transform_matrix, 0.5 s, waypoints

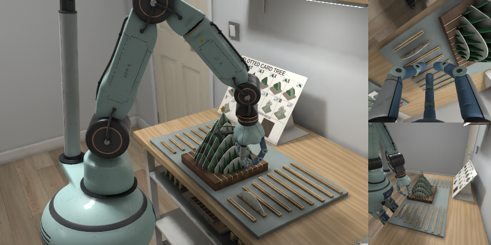R 355 -146 155, 10 7 -99, 86 50 12, 19, tips 0 -17 146, 15 9 146, -15 9 146. Base. Camera -313 -957 797, 43 79 -43, 86 -50 -5
matrix: -0.500 0.860 0.103 0.355 0.866 0.495 0.069 -0.146 0.009 0.124 -0.992 0.155; gripper: 0.019; thumb: 0.000 -0.017 0.146; index: 0.015 0.009 0.146; middle: -0.015 0.009 0.146
base: 0.000 0.000 0.000

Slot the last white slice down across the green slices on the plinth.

matrix: -0.027 1.000 0.002 0.339 1.000 0.027 0.007 -0.185 0.007 0.002 -1.000 0.096; middle: -0.016 0.009 0.146
